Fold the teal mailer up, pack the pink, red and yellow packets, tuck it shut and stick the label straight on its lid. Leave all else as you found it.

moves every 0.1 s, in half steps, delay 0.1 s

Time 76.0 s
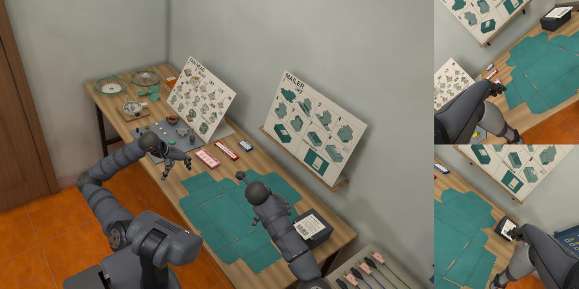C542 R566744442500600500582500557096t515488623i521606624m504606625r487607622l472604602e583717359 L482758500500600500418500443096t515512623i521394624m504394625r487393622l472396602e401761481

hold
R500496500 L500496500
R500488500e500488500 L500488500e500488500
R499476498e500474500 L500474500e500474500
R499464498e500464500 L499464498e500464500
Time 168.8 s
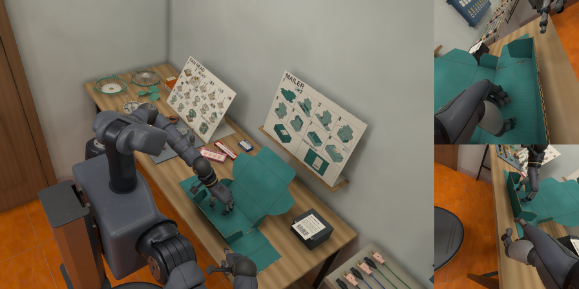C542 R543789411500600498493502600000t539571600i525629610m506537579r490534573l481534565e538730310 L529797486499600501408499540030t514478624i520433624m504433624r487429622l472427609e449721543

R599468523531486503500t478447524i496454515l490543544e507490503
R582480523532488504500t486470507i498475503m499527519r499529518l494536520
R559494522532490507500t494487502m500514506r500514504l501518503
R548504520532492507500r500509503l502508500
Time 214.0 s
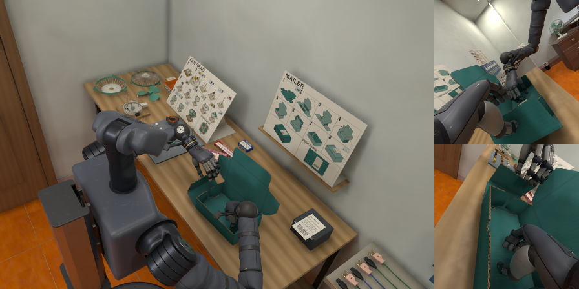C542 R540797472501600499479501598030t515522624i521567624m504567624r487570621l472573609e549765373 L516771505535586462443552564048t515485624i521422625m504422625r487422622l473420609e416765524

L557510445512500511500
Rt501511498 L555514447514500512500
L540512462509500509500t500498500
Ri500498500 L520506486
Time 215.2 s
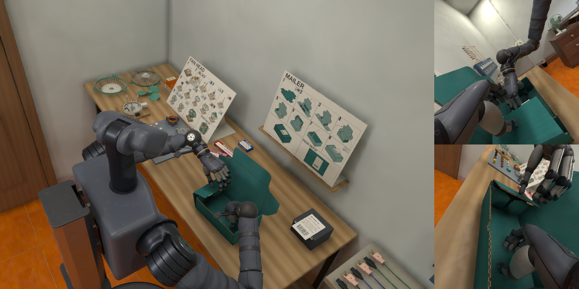C542 R540797472501600499479501598031t514522624i521567624m504568624r487570621l472573609e549765373 L522769498536584460444554563046t516483625i521422625m504422625r487422622l473420609e421767523

Rt501511498i500497500 L447486574479488481500
Rt501513498i500496500m500499500 L440494579483486483500
Rt502515498 L437508581486484488500
L436522579490482492500
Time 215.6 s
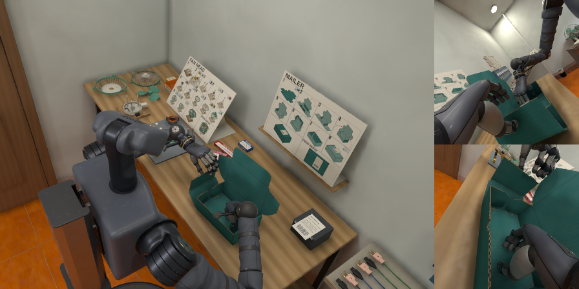C542 R540797472500600499479501598030t514522624i521567624m504567624r487570621l472573609e549765373 L509766514551573454446569549048t516485625i521422625m504422625r487422622l473420609e406768518

Rt501513498 L429534569495482496500t499499500
Rt501511498i500497500 L420542554499484498500
Rt501508499i500498500m500501500 L433560540500488500500
Rt501507499i500499500 L459580529501490502500e471506469
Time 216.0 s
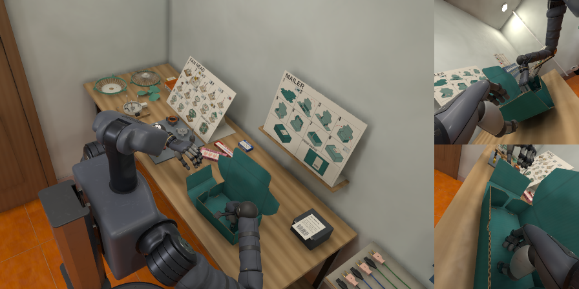C542 R540796472501600499479501598030t514522624i521567624m504567624r487570621l472573609e549765373 L494775526559570459443571541047t515484625i521422625m504422625r487422622l473420609e393768511

Rt501506499 L497564502500500503500e501508487
L534526471498514501500e527510508
Rt501509499i500499500 L553492458500522500500e545508522
Rt501513498i500497500m500499500 L558476457501524502500
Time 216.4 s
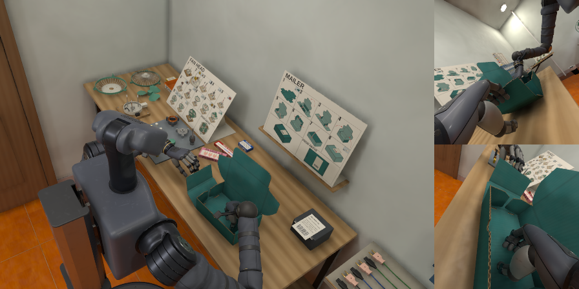C542 R540797472501600499479501598031t515522624i521567624m504568624r487570621l472573609e549766373 L499781520554570454447571546047t515484625i521422625m504422625r487422622l473420609e397770511

Rt502516498i500495500 L557478455500522500500
Rt502516497 L557488453496518498500
Rt501515498i500496500 L556498451494514495500
Rt501512498i500497500 L553506453494510495500
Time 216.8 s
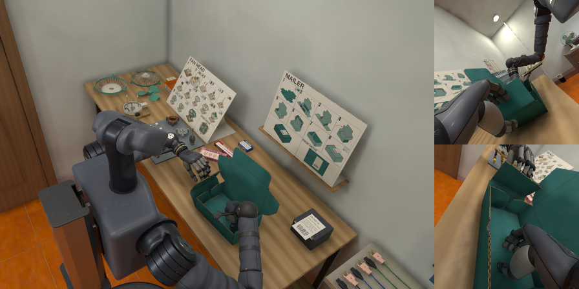C542 R540797473500600500479500598022t515529623i521565624m504566624r487570621l472573609e549766373 L510778508550568445455574551047t515484625i521422625m504422625r487422622l473420609e409773513

Rt501504499i500500501m500501500 L548514454494504495500
Rt500500501i500501501m500502501 L547518455495500496500
Rt500499501i500502501 L537516466503500505500
Rt500498501 L525514480515500514500
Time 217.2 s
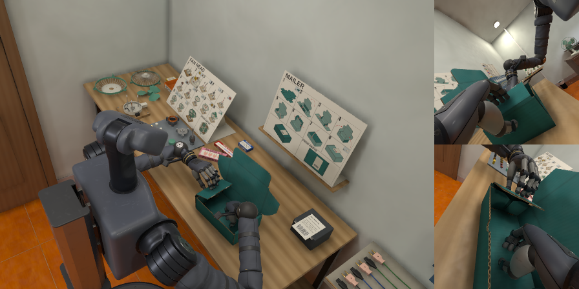C542 R540797472500600500479500598022t515530623i521566624m504567624r487570621l472573609e549766372 L517780500549567444456574550047t515484625i521422625m504422625r487422622l473420609e416776510

Rt500497501i500503501m500502501 L516514489522500521500
Rt500496501 L513514491527500525500
L513514494528498526500
Rt500496501 L513514494528498526500
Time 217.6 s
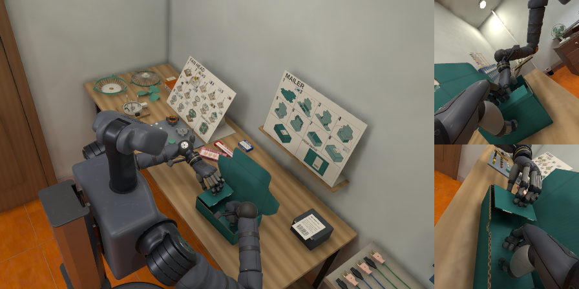C542 R540797473500600500479500598022t515529623i521566624m504567624r487570621l472573609e549766372 L519784498535585461443552564047t515484625i521422625m504422625r487422622l473420609e417772516

L513514494528500526500m500501501
Rt500495501 L511516495528500526500
Ri500504501 L509512496520500518500t501500499
hold
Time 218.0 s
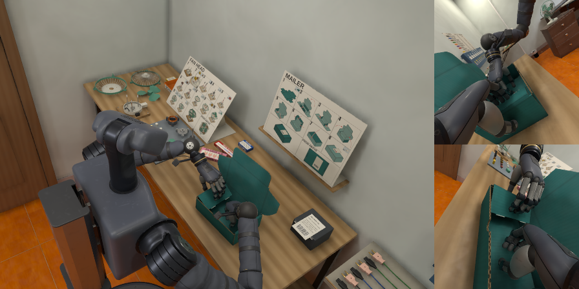C542 R540797473500600500479500598023t515529622i521565624m504567624r487570621l472573609e549766372 L520786497521595476437532571048t515485625i521422625m504422626r487422622l473420609e422768522

L504504502501500502500m500501500
Rt500496502
Rt500498501i500503501 Lt500499500
Lt500498500i500501500m500502499r500502500l500502500
L511506509502500499500t500495500i500505500m500501499r500505500l500505500
L518506519505500494500t500500501r500505500
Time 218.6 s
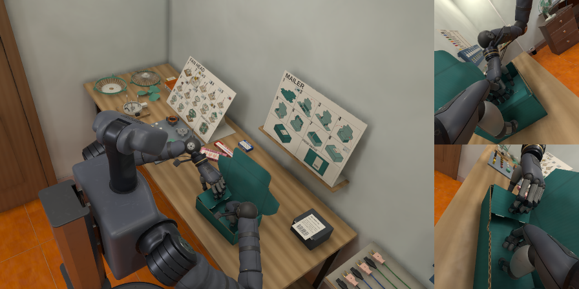C542 R540797472501600500479500598023t515529622i521566624m504567624r487570621l472573609e549766372 L520786497521595477437531571046t515484624i521423625m504423625r487424622l473422609e422767522

L521508522509500489500t500498500i500501500m500501500r500504500l500504500
L517510520512500486500t500493500i500502500m500502500
L510512515514500485500t500492499i500501500
Ri500502501 L502512510516500484500t499492499i500504500m500502500r500502500l500501500
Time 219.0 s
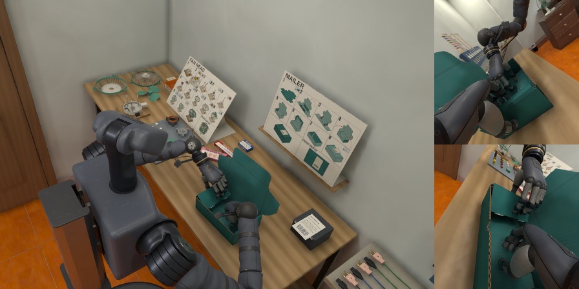C542 R540797472501600500479500598023t515529622i521566624m504567624r487570621l472573609e549766372 L523787501531594485440531574042t516481624i521423625m504424625r487428622l473426609e421768521

L499512506515500482500i499505499m500503500l500502500
L498512504515500482500i499506500r500502500
L498512504512500482500t499496500i500506499m500502500r500502500l500502500
L498514504512502482500m500502500r500502500l500502500
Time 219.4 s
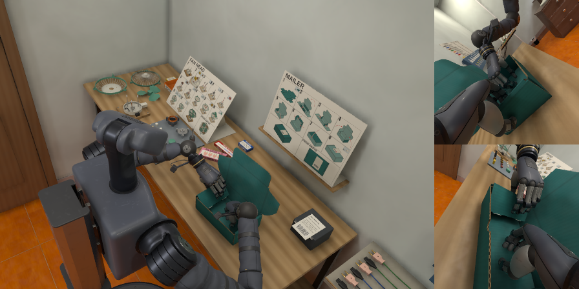C542 R540797472501600500479500598023t515529622i521566624m504567624r487570621l472573609e549766372 L523788502542591494444530577036t515477624i521425625m504427625r487430622l472428609e415769519

L497514507511502480500t500496500i500507499m500502500r500502500l500503500
L497512507511502480500t501495499i500507499m500503499r500502500
L496512505512502482500t501493499r500502500l500502500
L496512505512502482500t501493499i500507499m500503500r500502500l500502500
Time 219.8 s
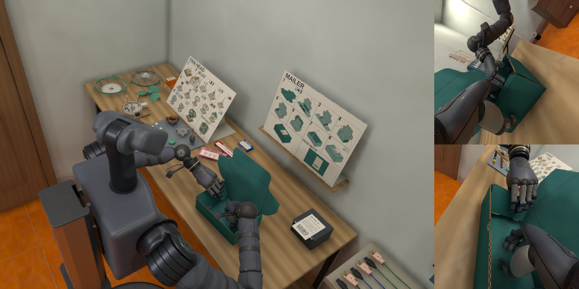C542 R540797472500600500479500598023t515529622i521566624m504567624r487570621l472573609e549766372 L522790503555584501450532581029t515473623i521428625m504430624r487432622l472430609e409770516

L498510504508502487500t500493499i500508499r500502500
L501506502503502493500t500493499i499508499m500503500r500502500l500502500
L504504502t500493498i499509498m500504499r500503500l500503500
Lt501491497i500510498m500505499r500503500l500503500
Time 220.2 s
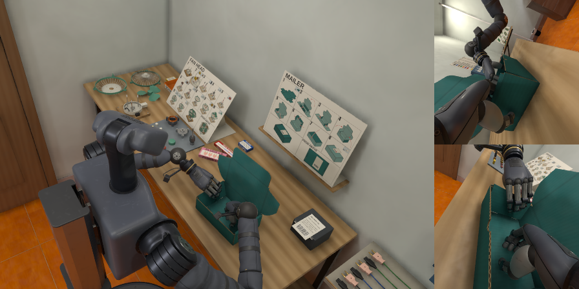C542 R540797473500600500479500598023t515529622i521566624m504567624r487570621l472573609e549766372 L521791503562578504454532583022t515468623i521430625m504432625r487435622l472433609e406771514

L504510502t501492498l500503500
L504518502r500502500
L504524502t501491498
L504532502t502490497i499510498r500503499
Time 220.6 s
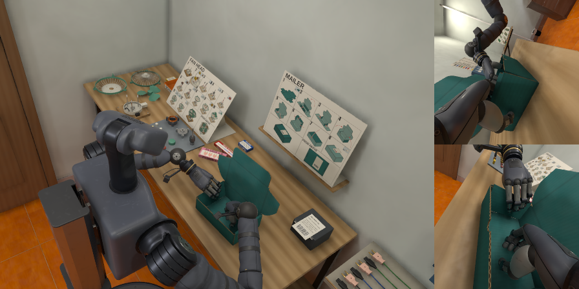C542 R540797472501600500479500598023t515529622i521566624m504567624r487570621l472573609e549766372 L521792503562578504454532583018t514467622i521432625m504434624r487437622l472436609e406771514

L504538502t503488496m500504499
L504542502i500510498
L504546502
Rt500498501m500501501 L506550501t504489497
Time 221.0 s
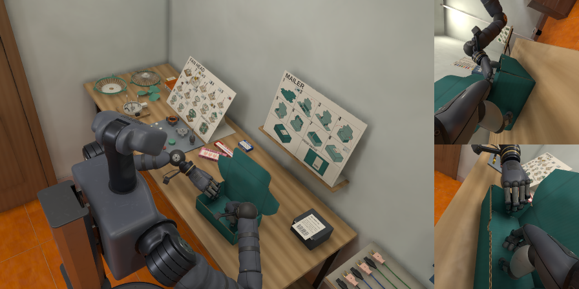C542 R540797472501600501479499598023t515530622i521566624m504568624r487570621l472573609e549766372 L521793503562578505452532582015t512465621i521435625m504436624r487438621l472436609e405772513

Rt501499501i500501501 L507552503
L505550504
Ri500500501 L503548505502506499500
hold
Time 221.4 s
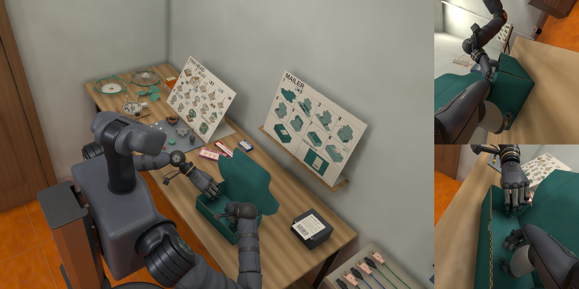C542 R540797472501600501479499598023t515530622i521567624m504568624r487570621l472573609e549766372 L521794503561579506451531581013t510466621i521438624m504438624r487439621l472436609e406772513

Rt501498501i500501501
Rt500497502 Lt506487497
Rt500496502 L505530504t507476491i499511496m500504499r501503499
Ri500502501 L505514504t507475490
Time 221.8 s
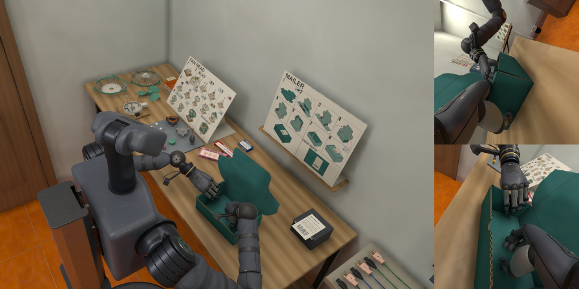C542 R540797472501600501479499598022t515531623i521567624m504569625r487570621l472573609e549766372 L521795503560580507450530581012t511466622i521439624m504439623r487439621l472436609e406772514

Rt500494501 L505500504t507475490i500512496
L505490504t507474489
Rm500502501 L505482504t507473488
L504478502t506468485i499512496m501506498r500502500l500502500
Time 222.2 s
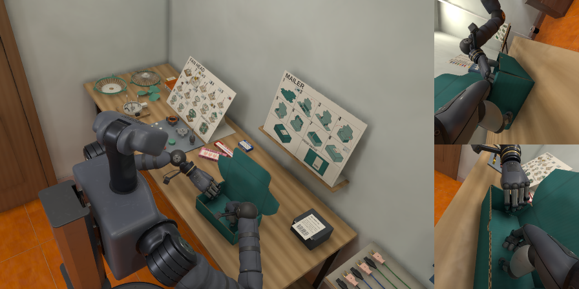C542 R540797472500600500479500598023t515529623i521566624m504567624r487570621l472573609e549766372 L521794503559580508451529582008t513465622i521443622m504442623r488441620l472436609e406771514

Lt504467484i499512496l500504500
L503488498
Lt502465482i499514495m500506498r500503499l500504500
hold
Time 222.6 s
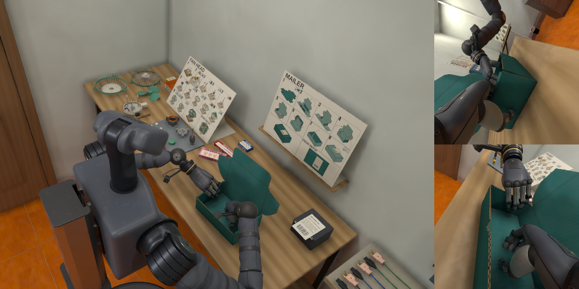C542 R540797473500600500478500598023t515529622i521565624m504567624r487570621l472573609e549766372 L521792504560579507452529582005t516464623i521444623m505444623r488442621l472439609e406771515

Lt502463480i499515495m500507498l501503499
Li500514494r500503499l502504499
Lt501462479m500506497
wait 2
L502502499t499465482i500511495m500504498l502502499
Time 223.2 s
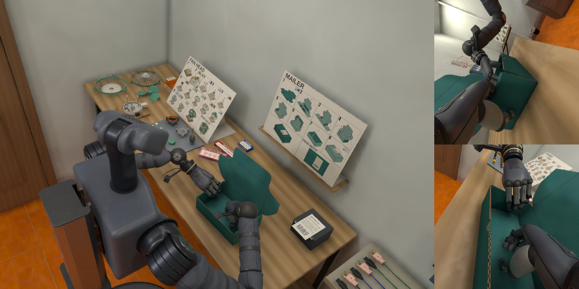C542 R540797473500600500479500598023t515529623i521565624m504567624r487570621l472573609e549766372 L521792504560579506452530583005t516465623i520445623m504445623r488443620l472440609e406771515

L502514499t497469486i500508497m500503499r500501500
L500522500t496473488i500506498m500502499
L500530500t495476490i500505499m500501499l501501500
L500540500t495477491i500504499l502500500
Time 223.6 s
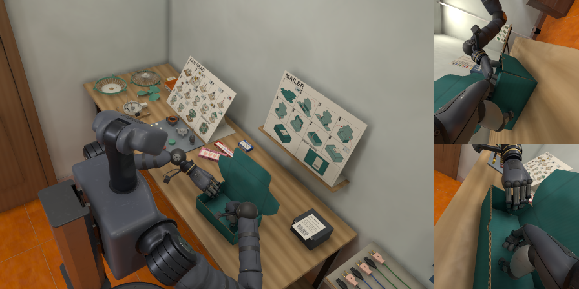C542 R540797472501600501479500598023t515529622i521566624m504567624r487570621l472573609e549766372 L521793504561579507452531582006t514465623i521444624m504444623r488443621l472439610e406771514

L500546500t495479492
L500550500t504480493i500507498l500502499
L503554500t505481494i500507498l499501499
R503540493t500496502m500502501 Lt505482494
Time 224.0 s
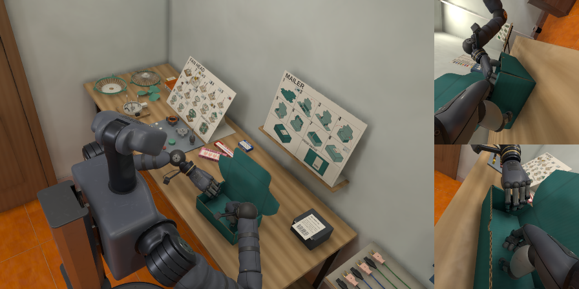C542 R540797472501600501479499598023t515530622i520566624m504568624r487570621l472573609e549766372 L521793503561579507450531581006t512465623i521443624m504444623r488442621l472438609e406771514

hold
Rt501496502
Lt505483495i500506498m500501500
R502540496 L503548500t503487497i500504499r500501500l500501500
Rt500495501 L503530500t501496499i500501500l500501500
Rt500494501 L503510500499510498500t500501500i500499500m500499500r500499500l500499500
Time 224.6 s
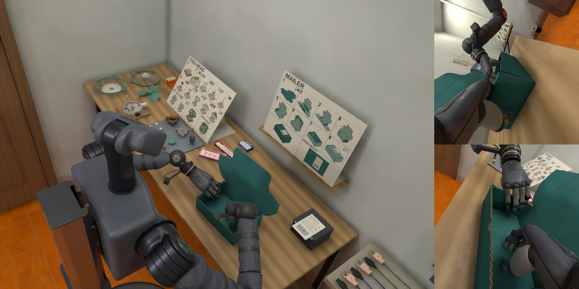C542 R540797472501600501479500598022t515530623i520567624m504568624r487570621l472573609e549766372 L521793503560579507451531581007t512466623i521443624m504444624r487442621l472438609e406771514

L504498502t500501500i500498500m500498500r500497500l500497500
L504484502t500502500i500497500m500496500r500496500l500496500
Rt500497501 L502452503t499502499i500496500m500495500r500495500l500495500
Rt500498501i500503501m500502501 L501424502t501505500i500493501m500492501r500492500l500493500
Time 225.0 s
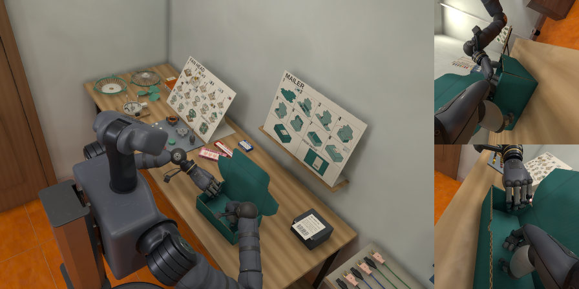C542 R540797473500600500479500598023t515529622i521565624m504567624r487570621l472573609e549766372 L522787503562579504454532583015t513470623i521440624m504440624r488439621l472434609e407770516

L500422507497498502500t502506500i500493501m500493501r500493500l500495500
L496434515492494506500t502504501m500495501
Ri500502501 L490460524484490509500i500497501m500497501
Rt500499501 L485484535476484512500r500499500
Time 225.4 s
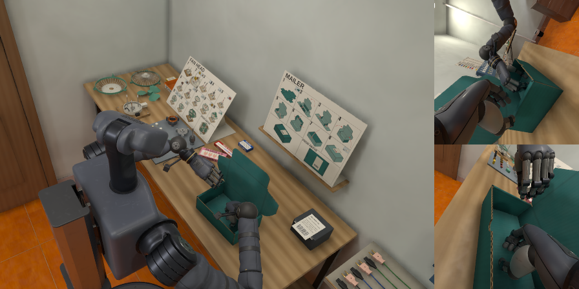C542 R540797473500600500479500598023t515529622i521566624m504567624r487570621l472573609e549766372 L520773505560580503451534580027t514475624i521433625m504433625r487432621l472429609e407765522

L483494541475482513500
L483496541476480514500
L482496540476480514500
L482494540476482514500
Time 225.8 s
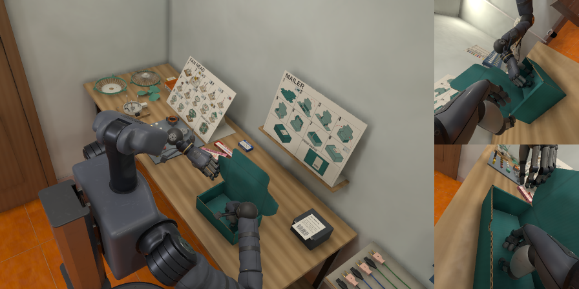C542 R540797473500600500479500598023t515529622i521566624m504567624r487570621l472573609e549766372 L515771513552585496437542565028t514475624i521432626m504432625r487431621l472429609e402762523

Rt500498501 L482494540474482516500
L483496541474480516500
L483496541476480514500
L483496539478482513500
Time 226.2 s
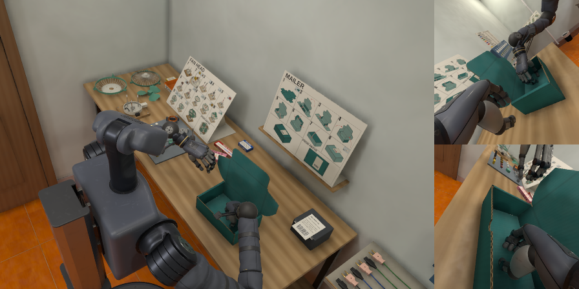C542 R540797473500600500479500598023t515529622i521566624m504567624r487570621l472573609e549766372 L509769522543589485423545545028t514475624i521432626m504432625r487431621l472429609e399758525

L493498525487490509500
hold
hold
L504504502
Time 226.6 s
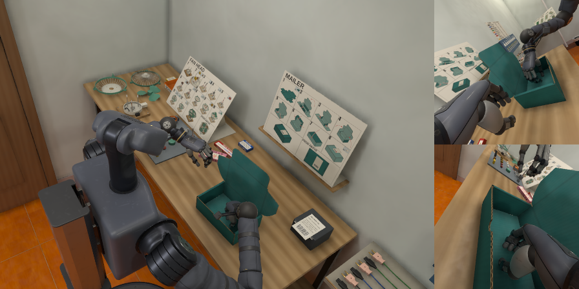C542 R540797473500600500479500598023t515529622i521566624m504567624r487570621l472573609e549766372 L508768524540590482419544538028t514475624i521432626m504432625r487431621l472429609e398757525

hold
Le488474514
L504502502498500501500e479448529
Le480438534
